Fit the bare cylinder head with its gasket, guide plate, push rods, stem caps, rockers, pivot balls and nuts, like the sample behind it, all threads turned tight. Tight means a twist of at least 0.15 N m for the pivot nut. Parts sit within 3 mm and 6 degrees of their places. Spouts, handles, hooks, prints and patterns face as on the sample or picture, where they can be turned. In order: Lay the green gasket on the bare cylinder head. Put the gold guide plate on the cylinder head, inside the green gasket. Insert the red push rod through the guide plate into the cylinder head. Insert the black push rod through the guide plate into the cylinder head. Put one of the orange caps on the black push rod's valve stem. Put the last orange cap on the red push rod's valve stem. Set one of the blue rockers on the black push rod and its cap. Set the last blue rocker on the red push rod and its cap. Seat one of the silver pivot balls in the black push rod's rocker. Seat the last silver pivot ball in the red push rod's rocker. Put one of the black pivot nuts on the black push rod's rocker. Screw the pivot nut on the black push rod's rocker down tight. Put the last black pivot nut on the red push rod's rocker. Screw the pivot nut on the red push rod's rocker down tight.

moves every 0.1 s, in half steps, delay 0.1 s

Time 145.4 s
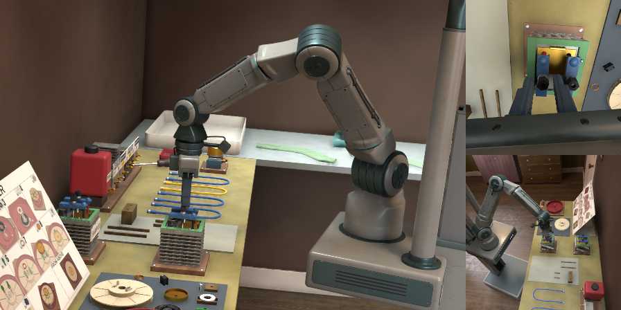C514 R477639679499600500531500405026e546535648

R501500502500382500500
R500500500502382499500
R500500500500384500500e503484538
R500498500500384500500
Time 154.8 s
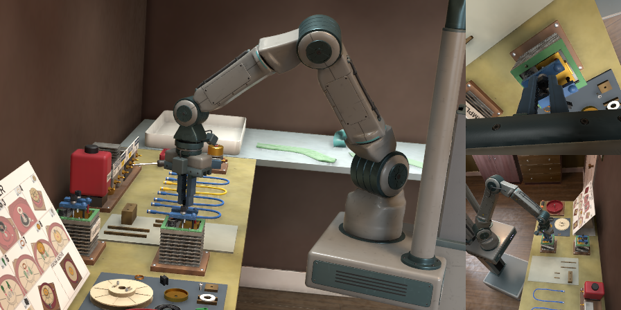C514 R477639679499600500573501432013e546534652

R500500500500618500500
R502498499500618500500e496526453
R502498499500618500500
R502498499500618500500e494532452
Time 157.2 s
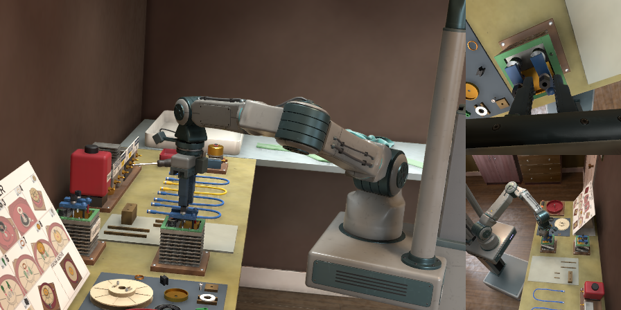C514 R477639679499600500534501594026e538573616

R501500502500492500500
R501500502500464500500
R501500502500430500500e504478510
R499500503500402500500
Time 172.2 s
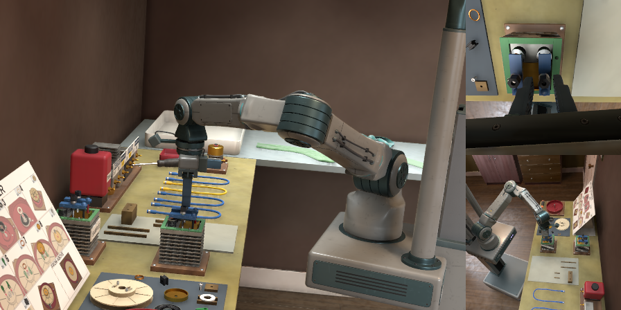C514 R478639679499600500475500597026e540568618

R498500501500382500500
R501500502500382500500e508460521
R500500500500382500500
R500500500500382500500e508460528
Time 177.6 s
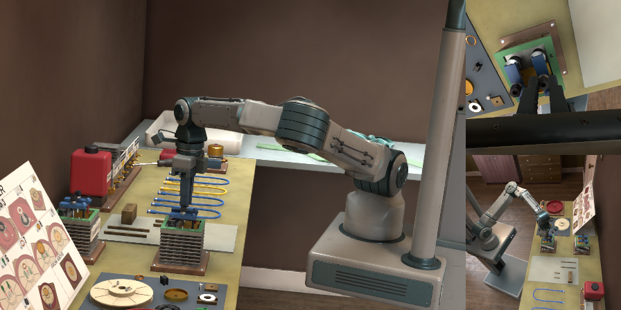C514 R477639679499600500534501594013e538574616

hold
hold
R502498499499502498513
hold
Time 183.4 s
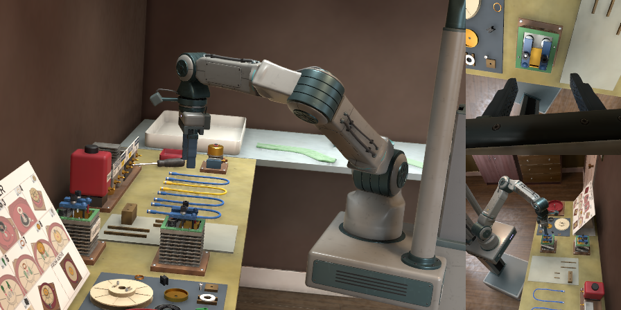C514 R478613679499600500479500598070e544557622

hold
hold
hold
hold
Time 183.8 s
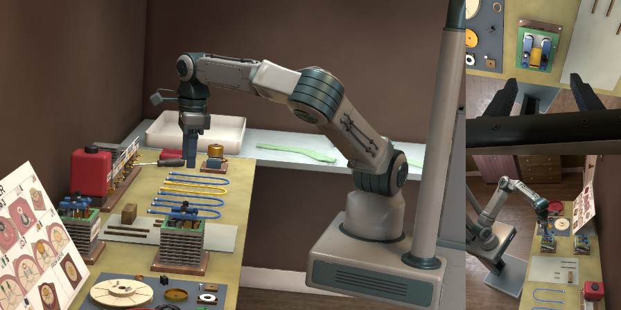C514 R478613679499600500479500598070e544557622

done
